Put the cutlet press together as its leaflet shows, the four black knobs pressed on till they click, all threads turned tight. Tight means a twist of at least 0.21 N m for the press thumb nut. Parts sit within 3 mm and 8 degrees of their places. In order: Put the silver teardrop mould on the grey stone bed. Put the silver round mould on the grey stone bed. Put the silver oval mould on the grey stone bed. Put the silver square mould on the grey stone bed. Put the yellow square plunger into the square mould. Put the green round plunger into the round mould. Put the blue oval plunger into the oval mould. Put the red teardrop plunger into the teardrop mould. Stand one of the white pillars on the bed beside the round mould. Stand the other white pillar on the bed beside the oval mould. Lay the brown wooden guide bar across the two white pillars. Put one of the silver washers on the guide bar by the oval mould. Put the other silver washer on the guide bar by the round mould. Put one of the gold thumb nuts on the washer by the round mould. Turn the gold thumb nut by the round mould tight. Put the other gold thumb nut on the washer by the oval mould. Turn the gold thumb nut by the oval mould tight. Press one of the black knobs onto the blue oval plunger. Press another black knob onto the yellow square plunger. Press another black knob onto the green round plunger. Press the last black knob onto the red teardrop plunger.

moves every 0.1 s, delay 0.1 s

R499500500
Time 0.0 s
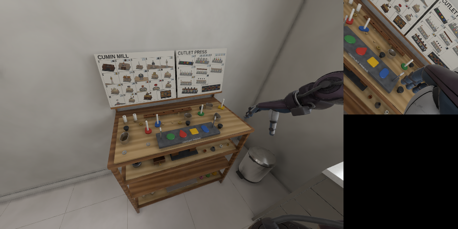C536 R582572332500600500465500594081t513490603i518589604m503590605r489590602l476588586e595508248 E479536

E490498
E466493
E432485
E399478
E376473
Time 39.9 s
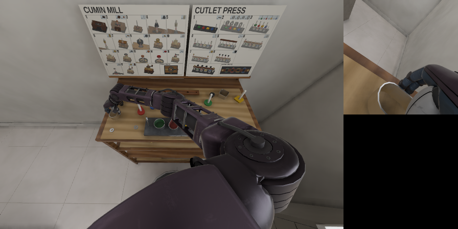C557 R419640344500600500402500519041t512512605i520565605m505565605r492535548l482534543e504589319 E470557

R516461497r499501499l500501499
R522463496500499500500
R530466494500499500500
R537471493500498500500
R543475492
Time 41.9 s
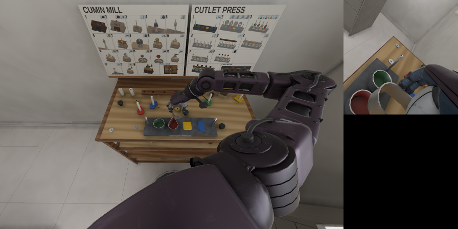C557 R514617329500600500400500506041t512512605i520565605m505565605r491535547l482535543e596557304 E470557

R558515490
R556521491499498500500
R549530492500498500500
R540537494
R525538496500498499500
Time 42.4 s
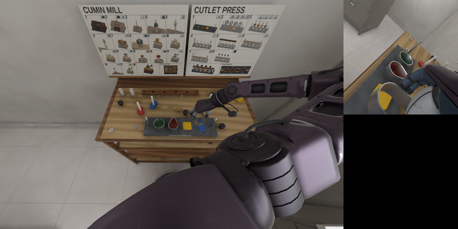C557 R540629325499600500400499502041t512512605i520565605m505565605r491535547l482535543e602544293 E470557

R512532498
R503519499
hold
hold
hold
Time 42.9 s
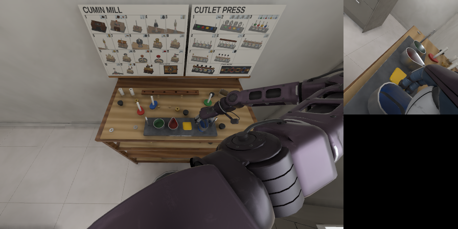C557 R543638324500600500400500501041t512512605i520565605m505565605r491535547l482535543e602548294 E470557

hold
hold
R497500500
hold
hold
hold
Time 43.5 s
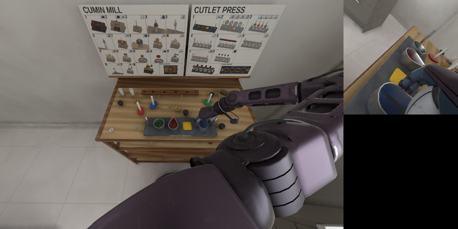C557 R543638324500600500400500501041t512512605i520565605m505565605r491535547l482535543e602548295 E470557

R497504500500501499500
R496509500
R496511500
R498510500
hold
hold
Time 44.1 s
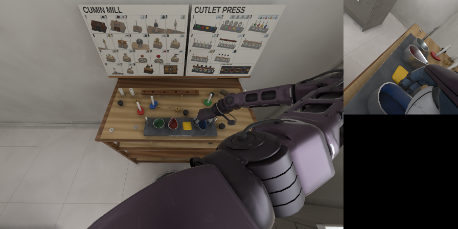C557 R542642324501600500400501502041t512512605i520565605m505565605r491535547l482535543e601551296 E470557

Rt502520496r500501500
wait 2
Rt501510499i499495500m500495499
Rt500499500i500499500m500499500r500499500
Rt500498500i500502500m500502500
Rt500496500i500504500m500504500
Rt500495500i500507500m500507500r500500501l500500501
Rr500499505l500498504
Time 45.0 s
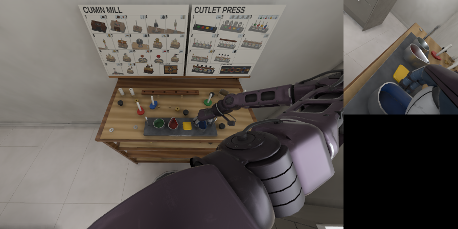C557 R542642324501600500400501502047t512509605i520568605m505568605r492535547l482535543e601551297 E470557

R498500500t500498500r500499504l500499503
Rm500501500l501499505
Rr500500502
Rl501499503
R499495499r500500502l500499502
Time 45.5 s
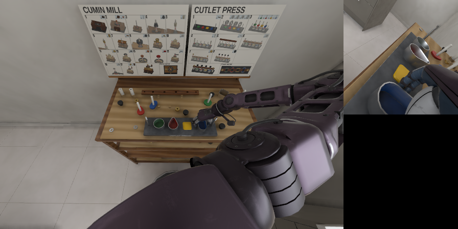C557 R542642324501600500400501502055t512506605i520573605m505573605r492534552l482533548e601551297 E470557

R499487499r500500502l500500501
R499475499l500500501
R498464500r500500502
R498457500
R499454500
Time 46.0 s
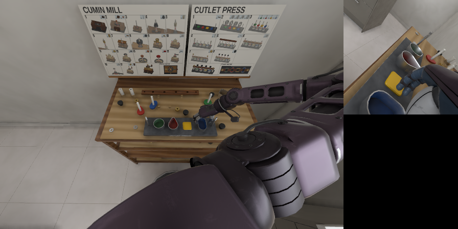C557 R542631324501600500400501502055t512506605i520573605m505573605r492534554l482533550e602546293 E470557

R499458500
R499467499
R498479500
hold
hold
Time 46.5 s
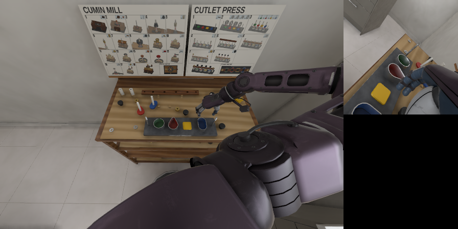C557 R542615325501600500400501502055t512506605i520573605m505573605r492534555l482533550e604537286 E470557

R499500500
hold
B499500500
B491497500
B478491499
B463485499
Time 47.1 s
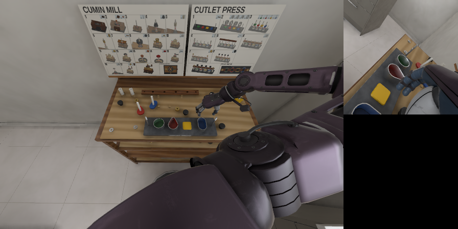C557 R543615324501600499400501502055t512506605i520573605m505573605r492534555l482533550e607537284 E470557

B453482498
B450481498
B454483498
B465487499
B481493500
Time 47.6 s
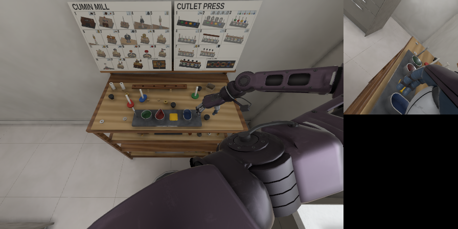C557 R542615325500600500400500502055t512506605i520573605m505573605r492534555l482533550e604537286 E470557

hold
hold
hold
hold
hold
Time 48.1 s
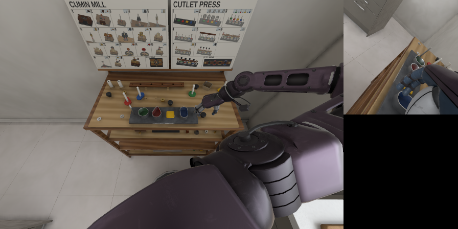C557 R542615324501600499400501502055t512506605i520573605m505573605r492534555l482533550e605537285 E470557

hold
hold
hold
hold
hold
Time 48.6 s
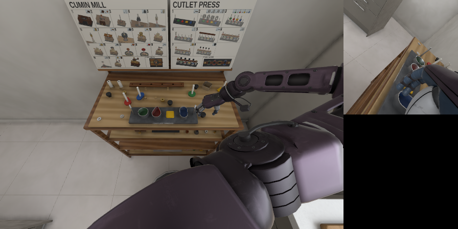C557 R542615324501600500400501502055t512506605i520573605m505573605r492534555l482533550e604537286 E470557

R500491503500503500500t500493500i500507500m500507500
R501483507500506500500t500487500i499511501m500513500
R503484514500511500500
R504491520500516500500i500506499
R506499525500520500500
